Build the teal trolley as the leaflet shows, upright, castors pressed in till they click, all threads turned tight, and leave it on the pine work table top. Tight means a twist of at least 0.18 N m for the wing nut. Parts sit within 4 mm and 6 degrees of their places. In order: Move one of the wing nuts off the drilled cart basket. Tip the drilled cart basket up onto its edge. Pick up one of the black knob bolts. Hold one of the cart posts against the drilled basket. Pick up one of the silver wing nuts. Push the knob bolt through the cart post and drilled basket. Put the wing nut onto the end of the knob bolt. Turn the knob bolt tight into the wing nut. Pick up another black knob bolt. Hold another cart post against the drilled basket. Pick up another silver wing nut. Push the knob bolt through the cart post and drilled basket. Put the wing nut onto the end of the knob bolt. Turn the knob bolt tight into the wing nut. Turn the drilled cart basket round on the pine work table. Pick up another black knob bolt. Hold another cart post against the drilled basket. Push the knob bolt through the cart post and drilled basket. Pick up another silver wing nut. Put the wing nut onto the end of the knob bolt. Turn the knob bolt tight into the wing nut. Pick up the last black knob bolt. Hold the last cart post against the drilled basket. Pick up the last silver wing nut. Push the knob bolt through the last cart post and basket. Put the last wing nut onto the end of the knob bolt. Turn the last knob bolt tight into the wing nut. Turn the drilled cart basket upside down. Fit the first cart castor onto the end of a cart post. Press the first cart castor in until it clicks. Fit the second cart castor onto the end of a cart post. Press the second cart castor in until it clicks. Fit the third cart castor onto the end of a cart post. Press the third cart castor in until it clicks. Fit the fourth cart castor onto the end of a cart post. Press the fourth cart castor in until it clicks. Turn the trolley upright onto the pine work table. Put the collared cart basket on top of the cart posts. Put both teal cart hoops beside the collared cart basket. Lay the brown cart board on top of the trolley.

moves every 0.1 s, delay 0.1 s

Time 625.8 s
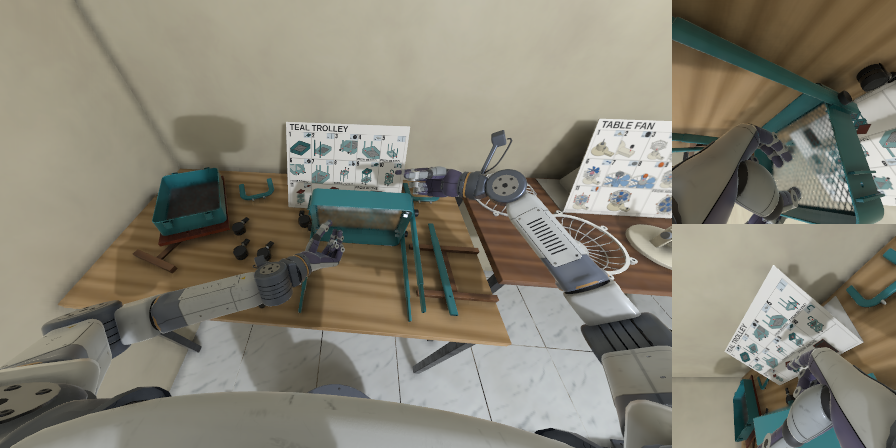C550 R543589366400500508507555583072t515488623i515605624m506544574r490540566l478539559e617598265 L497621344543471586454411494034t515477624i523429625m506429625r490460566l478461560e391608273 E505549

L498499501486494489500
L499498500487494489500
L499497500487494489500
L499497500487493489500
L499497501487493489500
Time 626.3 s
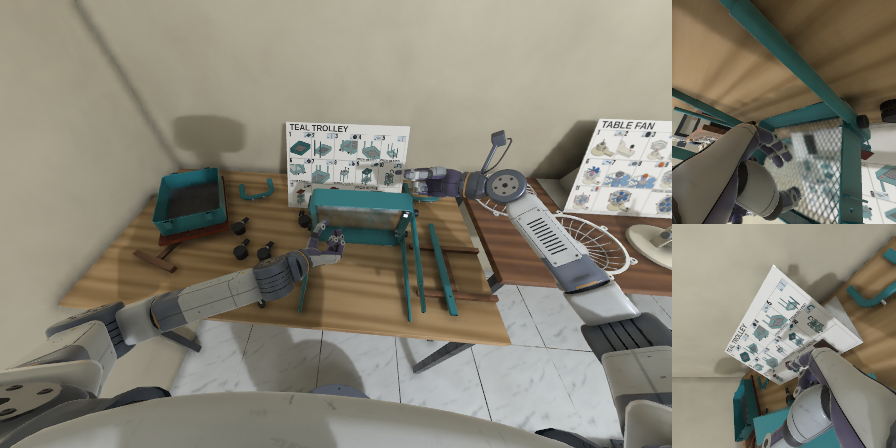C550 R543589366400500508507555583072t515488623i515605624m506544574r490540566l478539559e617598265 L495621345527489596435425509034t515477624i523429625m506429625r490460566l478461560e393609273 E505549

L499497500487493489500
L500497499487493489500
L500497499487493489500
L500497500488493489500
L500497500488493489500
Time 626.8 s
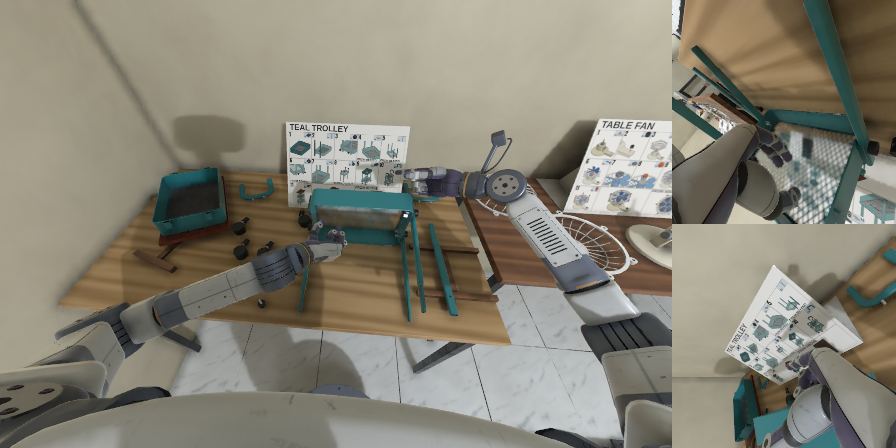C550 R543589366400500508507555583072t515488623i515605624m506544574r490540566l478539559e617598265 L494620345515506599421441516034t515477624i523429625m506429625r490460566l478461560e395611273 E505549

L500496499488493489500
L500496499488493488500
L500495499488492488500
L500495499487492489500
L500496499487493489500
